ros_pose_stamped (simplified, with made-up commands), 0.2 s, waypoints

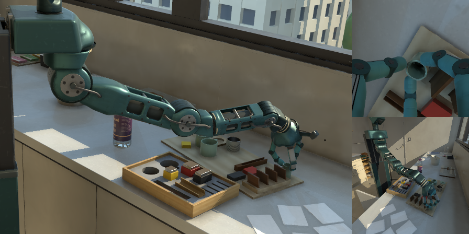R 804 19 930, 33 9 -94, -91 -25 -34, 27, tips 0 -15 148, 21 12 152, -22 13 152. Base. Camera -145 -1353 1663, 34 87 -35, 94 -34 7
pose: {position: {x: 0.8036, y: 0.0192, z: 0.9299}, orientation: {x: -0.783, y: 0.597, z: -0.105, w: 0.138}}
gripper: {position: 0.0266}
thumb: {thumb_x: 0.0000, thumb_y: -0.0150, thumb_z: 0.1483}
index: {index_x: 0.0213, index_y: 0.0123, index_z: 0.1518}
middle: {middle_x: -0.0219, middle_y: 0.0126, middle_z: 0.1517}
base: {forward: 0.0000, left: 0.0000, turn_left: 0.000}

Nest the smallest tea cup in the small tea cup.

pose: {position: {x: 0.7944, y: 0.0359, z: 0.9575}, orientation: {x: -0.794, y: 0.583, z: -0.102, w: 0.138}}
gripper: {position: 0.0117}
thumb: {thumb_x: 0.0000, thumb_y: -0.0148, thumb_z: 0.1481}
index: {index_x: 0.0097, index_y: 0.0051, index_z: 0.1466}
middle: {middle_x: -0.0102, middle_y: 0.0054, middle_z: 0.1464}
